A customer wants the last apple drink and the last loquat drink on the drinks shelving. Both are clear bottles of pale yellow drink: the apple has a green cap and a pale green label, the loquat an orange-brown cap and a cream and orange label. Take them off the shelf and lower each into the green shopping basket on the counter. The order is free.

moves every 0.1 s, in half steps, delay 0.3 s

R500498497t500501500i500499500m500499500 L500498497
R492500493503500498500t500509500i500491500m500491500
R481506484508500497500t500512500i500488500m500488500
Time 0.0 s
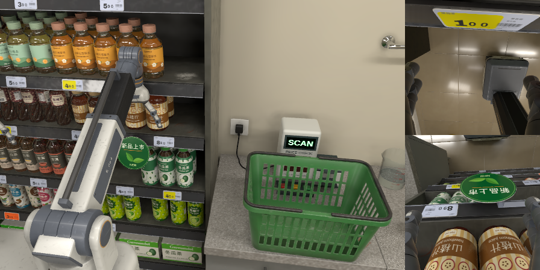C531 R440642514500600500401500515126t500425646i512574647m488574647e436591491 L292667527500600500599500486126t500575645i512426647m488426647e301612504

R467512475514502495500t500511500i500489500m500489500
R458518469517502493500t500508499i500490499m500490499
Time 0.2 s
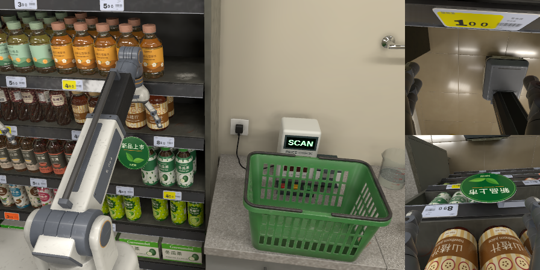C531 R440642514500600500401500515126t500426646i512573647m488573647e436591491 L292667527500600500599500486126t500575645i512426647m488426647e301612504

R444524467519504489500t500506500i500489500m500489500
R431528466522504486500t500506500i500489500m500489500
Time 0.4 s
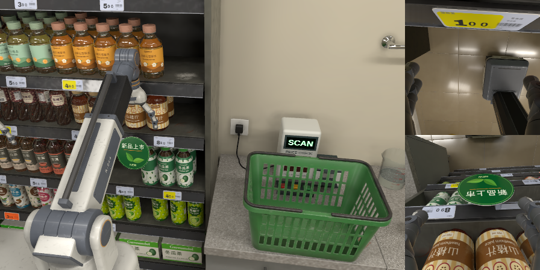C531 R438643513501600502401501515115t500433646i512565647m488565647e433592488 L292667527500600500599500486126t500575645i512426647m488426647e301612504

R423532469522504486500t500506500i500488500m500488500
R422536475521504487500t500507500i500489500m500489500
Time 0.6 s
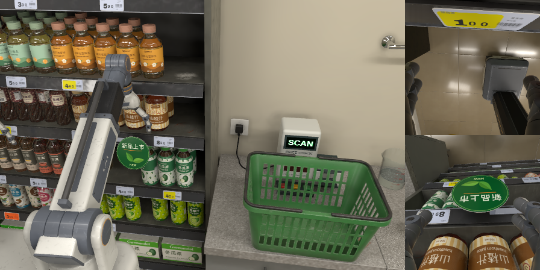C531 R432645509505599510401504516101t500440646i512557647m488557647e428595482 L292667527500600500599500486126t500575645i512426647m488426647e301612504

R425540483518506487500t500508500i500489500m500489500
R430540489518506487500t500509500i500495500m500495500
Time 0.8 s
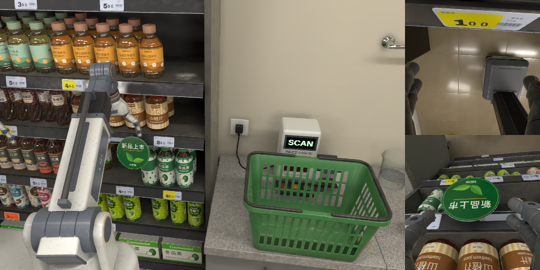C531 R424649506511598518402508518091t500443646i512551647m488551647e420599474 L292667527500600500599500486126t500575645i512426647m488426647e301612504

R435538496516506488500t500509500i500496500m500496500
R441536501515504489500t500509500
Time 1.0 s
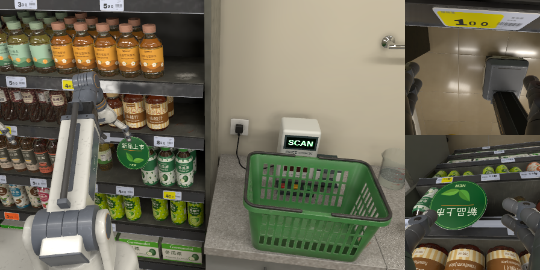C531 R418652504515596523403510520082t500446646i512545647m488545647e411604467 L292667527500600500599500486126t500575645i512426647m488426647e301612504

R444538509516504491500t500498500i500498500m500498500
R447542512519504491500t500504499i500493499m500493499
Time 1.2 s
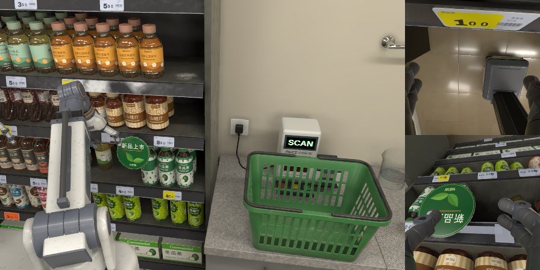C531 R408658503522593531404515524070t500453646i512540647m488540647e402609463 L292667527500600500599500486126t500575645i512426647m488426647e301612504

R447546519522504489500t500502500i500499500m500499500
R448552523529504489500t500509499i500496499m500496499
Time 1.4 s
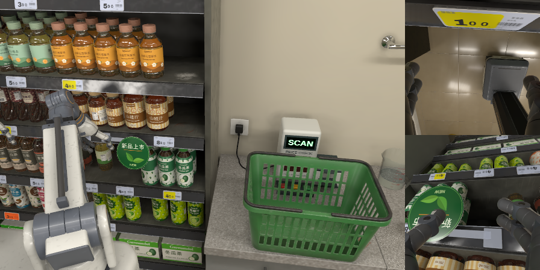C531 R402662504527590535405518527064t500458646i512539647m488539647e395614460 L292667527500600500599500486126t500575645i512426647m488426647e301612504

R451554531532502489500t500503500i500503500m500503500
R458554533536498491500t500501500i500502500m500502500
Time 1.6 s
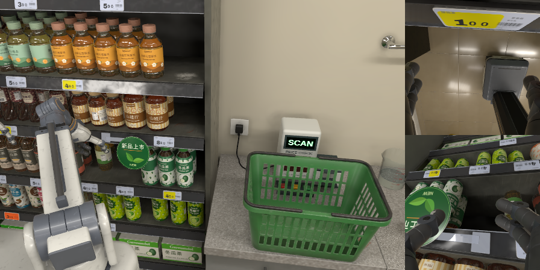C531 R397667506531586541407519530062t500457645i512536646m488536646e389619459 L292667527500600500599500486126t500575645i512426647m488426647e301612504

R465552540541496492500
R472548543544492493500
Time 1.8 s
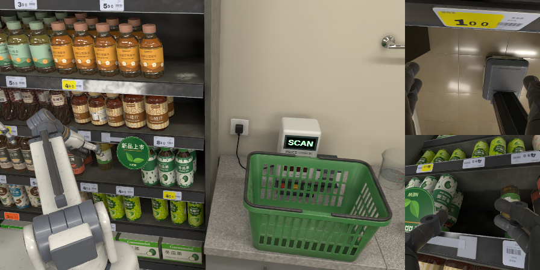C531 R391673510535579549408520533057t500462645i512535646m488535646e383626458 L292667527500600500599500486126t500575645i512426647m488426647e301612504

R478540548548486495500
R485534551550482498500
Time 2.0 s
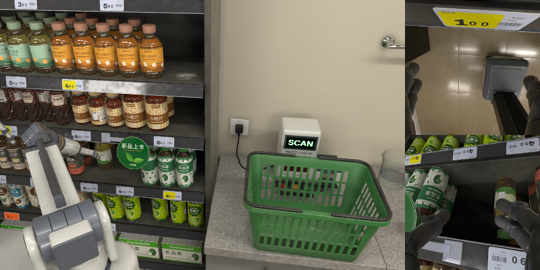C531 R387678514538571560408519535058t500462645i512537646m488537646e378634456 L292667527500600500599500486126t500575645i512426647m488426647e301612504

R492524553549478499500 L502496499
R499516553547474500500
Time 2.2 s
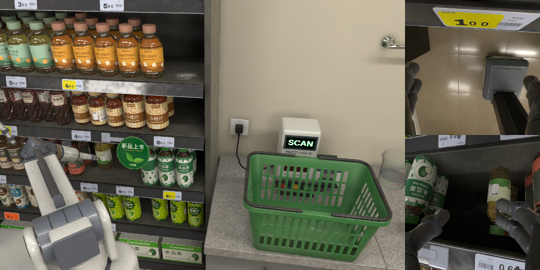C531 R384683520538558572408516536059t500461645i512537646m488537646e375644455 L292667527500600500599500486126t500575645i512426647m488426647e301612504

R505508551543474501500
R507500547537474500500
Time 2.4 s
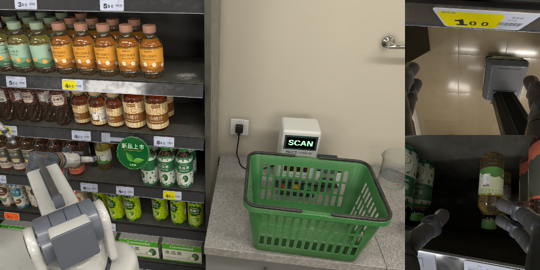C531 R382687526533543584406511532059t500461645i512537646m488537646e375653453 L292667527500600500599500486126t500575645i512426647m488426647e301612504

R509494546531476502500
R509492546527480503500
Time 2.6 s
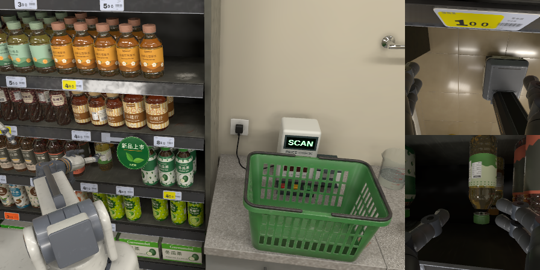C531 R381688532524529593403506524059t500461645i512537646m488537646e378661454 L292667527500600500599500486126t500575645i512426647m488426647e301612504

R507492544521484502500
R506492538516486501500
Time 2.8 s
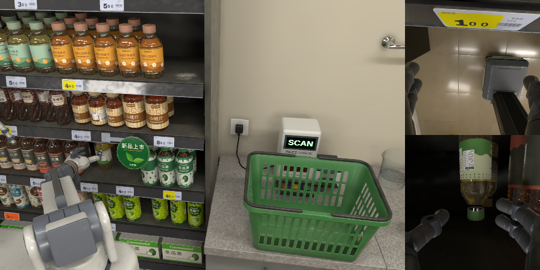C531 R381688537516516597401504515059t500461645i512537646m488537646e382668456 L292667527500600500599500486126t500575645i512426647m488426647e301612504

R503494525510490500500
R501496509506496501500
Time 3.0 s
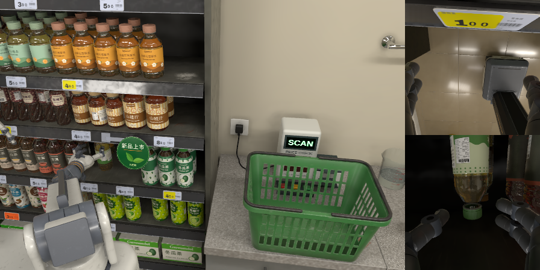C531 R382687542509508599400501509059t500461645i512537646m488537646e386672459 L292667527500600500599500486126t500575645i512426647m488426647e301612504

hold
hold
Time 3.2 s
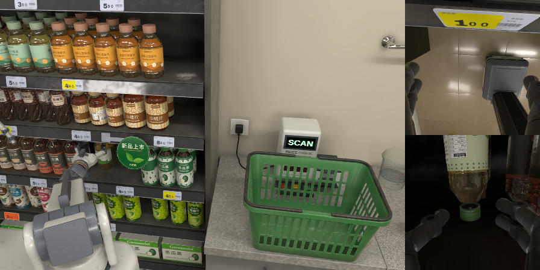C531 R382686546504503600400501504059t500461645i512537646m488537646e388674463 L292667527500600500599500486126t500575645i512426647m488426647e301612504

hold
hold
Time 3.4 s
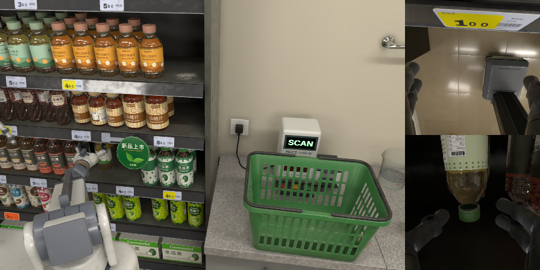C531 R382686547503501600400501503059t500461645i512537646m488537646e389675464 L292667527500600500599500486126t500575645i512426647m488426647e301612504

R502494499
R503492498
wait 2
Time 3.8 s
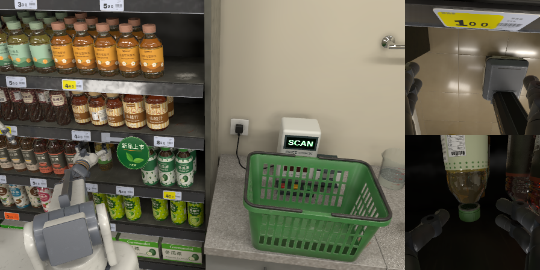C531 R382686547503501600400501503059t500461645i512537646m488537646e389675464 L292667527500600500599500486126t500575645i512426647m488426647e301612504

hold
R503494515506496501500t500502500i500499500m500499500
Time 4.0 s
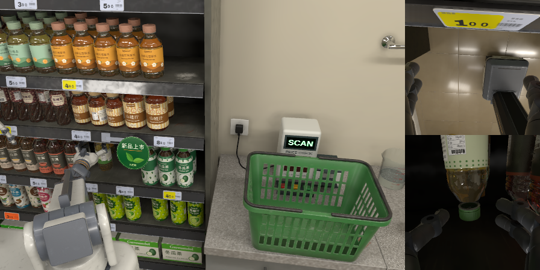C531 R382686547503501600400501503059t500461645i512537646m488537646e389675464 L292667527500600500599500486126t500575645i512426647m488426647e301612504

R506490532510492500500t500507500i500495500m500495500
R509492546511488502500t500502500i500499500m500499500
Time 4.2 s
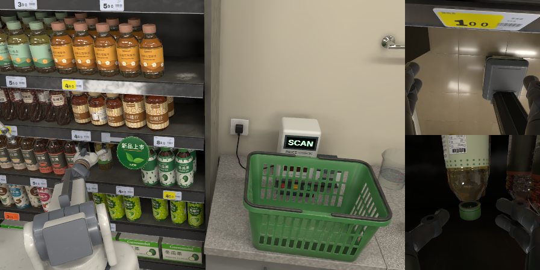C531 R382685547503501600400501503059t500461645i512537646m488537646e389675464 L292667527500600500599500486126t500575645i512426647m488426647e301612504

R509492550513488501500t500506499i500494500m500494500
R509496543510490500500t500503500i500497500m500497500
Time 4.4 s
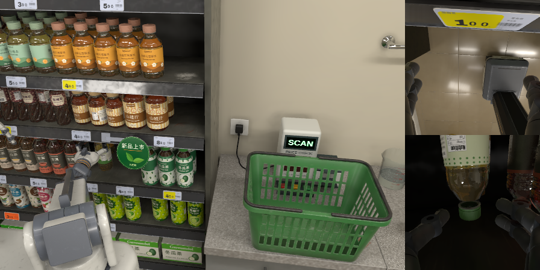C531 R383685549501499600400500501058t500462645i512537646m488537646e390675465 L292667527500600500599500486126t500575645i512426647m488426647e301612504

R506498532508492501500t500505500i500495500m500495500
R505498516506496501500t500504500i500495500m500495500
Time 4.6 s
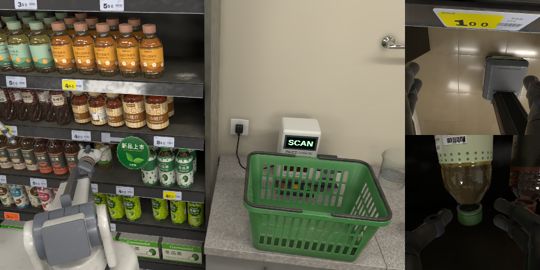C531 R383684554497495600400500497053t500465646i512535646m488535646e392677469 L292667527500600500599500486126t500575645i512426647m488426647e301612504

Rt500505500i500495500m500495500
Rt500505500i500495500m500495500
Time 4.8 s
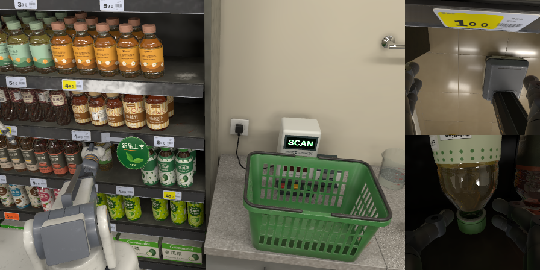C531 R384684559493491599400500493047t500468645i512532647m488532647e394679475 L292667527500600500599500486126t500575645i512426647m488426647e301612504

R502496499t500504500i500495500m500495500
R502496499t500504500i500499500m500495500
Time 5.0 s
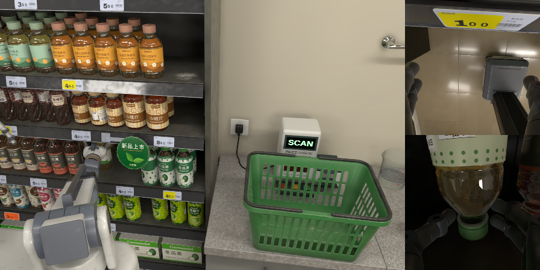C531 R384684561492489599400500492042t500470645i512530647m488530647e395680477 L292667527500600500599500486126t500575645i512426647m488426647e301612504

Rt500504500i500501500m500495500
Rt500503499i500497499m500498499
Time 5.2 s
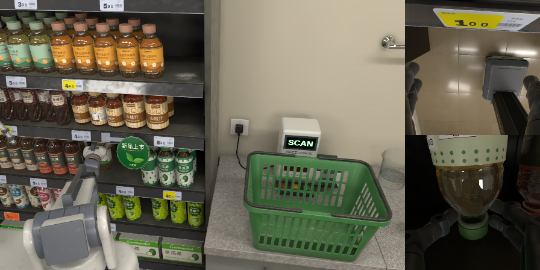C531 R384684560492489599400500492036t500474645i512527647m488527647e395680477 L292667527500600500599500486126t500575645i512426647m488426647e301612504

Rt500509497i500492498m500493498
R500494497t500510497i500490498m500491498
R500492497i500492498m500491498
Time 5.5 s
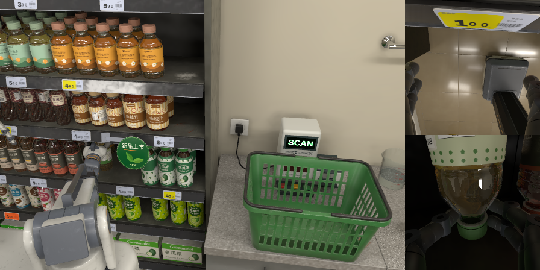C531 R384684561492489599400500492034t500476645i512527647m488525647e395680477 L292667527500600500599500486126t500575645i512426647m488426647e301612504

R502486499t500510497i500492498
R502482499t500512496i500491498m500490497
R500480497t500513496i500490498m500488497
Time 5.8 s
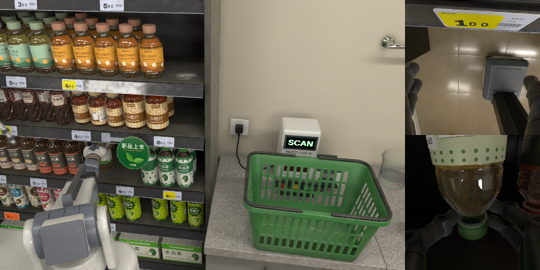C531 R384684561492490599400500492031t500477645i512525646m488525646e395680477 L292667527500600500599500486126t500575645i512426647m488426647e301612504

R500482497t500514495m500487496
R500486497i500490497
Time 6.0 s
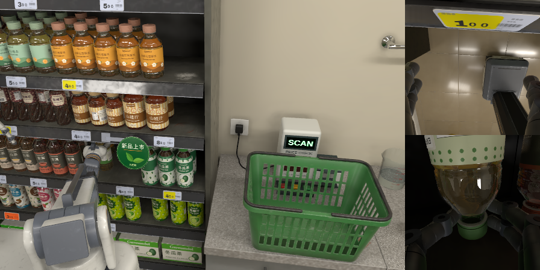C531 R384683561492490599400500492031t500477645i512525646m488525647e395679477 L292667527500600500599500486126t500575645i512426647m488426647e301612504

hold
hold
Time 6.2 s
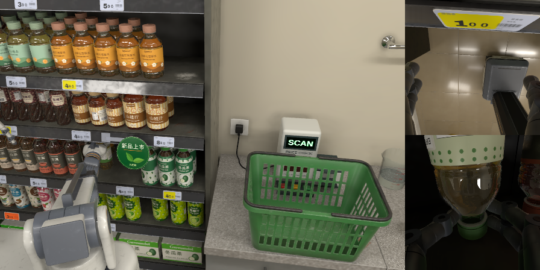C531 R384682561492490599400500492030t500477645i512524646m488524646e395678477 L292667527500600500599500486126t500575645i512426647m488426647e301612504

hold
hold
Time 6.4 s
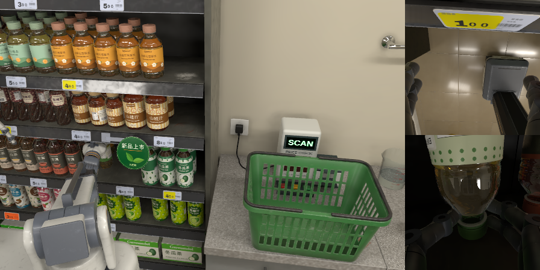C531 R384680561492490599400500492030t500477645i512524646m488524646e395677477 L292667527500600500599500486126t500575645i512426647m488426647e301612504

hold
R502496496
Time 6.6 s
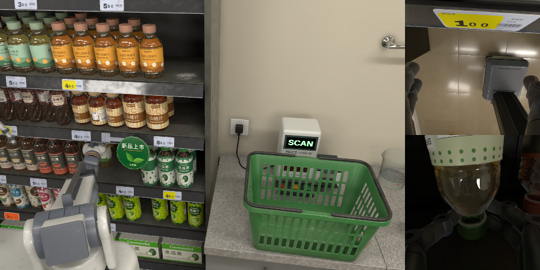C531 R384680561492490599400500492029t500477645i512523646m488524646e395677477 L292667527500600500599500486126t500575645i512426647m488426647e301612504

hold
R500496497
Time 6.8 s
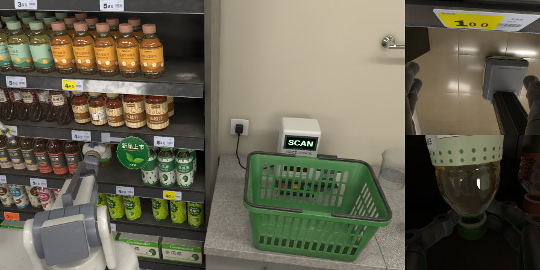C531 R384680561492490599400500492029t500477645i512523646m488524646e395677477 L292667527500600500599500486126t500575645i512426647m488426647e301612504

hold
hold
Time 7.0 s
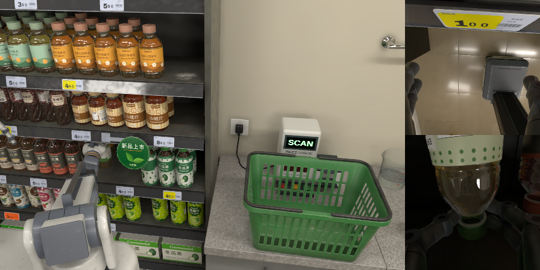C531 R384680561492490599400500492029t500477645i512523646m488524646e395677477 L292667527500600500599500486126t500575645i512426647m488426647e301612504

hold
hold
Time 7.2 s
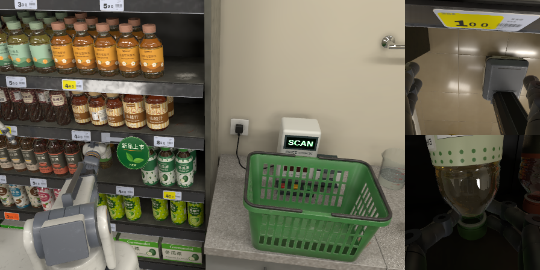C531 R384680561492490599400500492029t500477645i512523646m488524646e395677477 L292667527500600500599500486126t500575645i512426647m488426647e301612504

R498494477506506498500
R498492457510514497500
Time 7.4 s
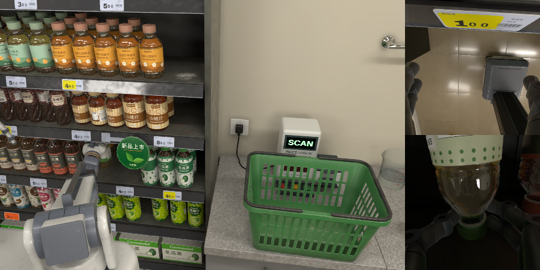C531 R384681561492490599400500492029t500477645i512523646m488524646e395677477 L292667527500600500599500486126t500575645i512426647m488426647e301612504

R496492444510518497500
R497492438510522497500
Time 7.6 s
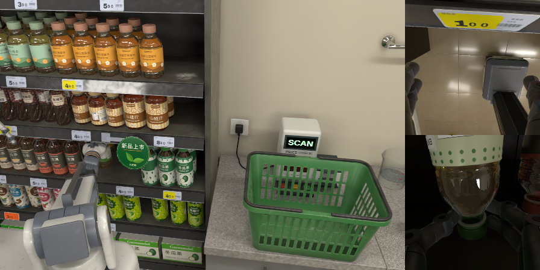C531 R384681561492490599400500492029t500477645i512523646m488524646e395677477 L292667527500600500599500486126t500575645i512426647m488426647e301612504

R497496435508522497500
R497498435506522498500
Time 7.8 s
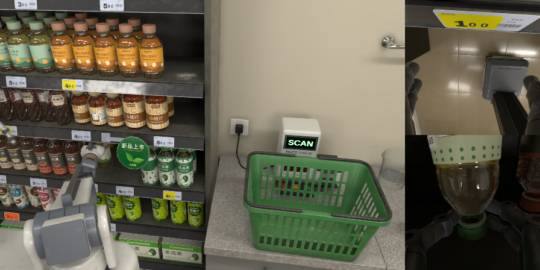C531 R384680556497486599400501497029t500477645i512523646m488524646e393679473 L292667527500600500599500486126t500575645i512426647m488426647e301612504

R498498437504520499500
R498500437502520499500
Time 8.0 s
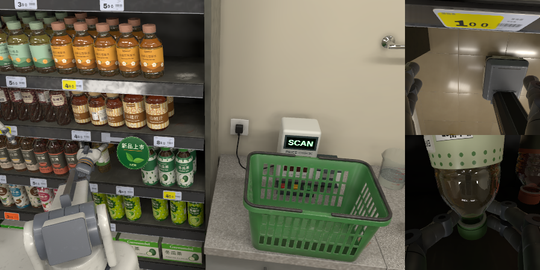C531 R384680550504482598400502505029t500477645i512523646m488524646e389680468 L292667527500600500599500486126t500575645i512426647m488426647e301612504

R500498438500520500500
R501496440501520502500
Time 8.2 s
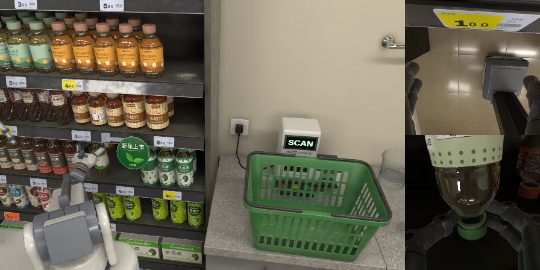C531 R384680543512480597401503513029t500477645i512523646m488524646e385681462 L292667527500600500599500486126t500575645i512426647m488426647e301612504

R504492438501522502500
R506492454498518501500
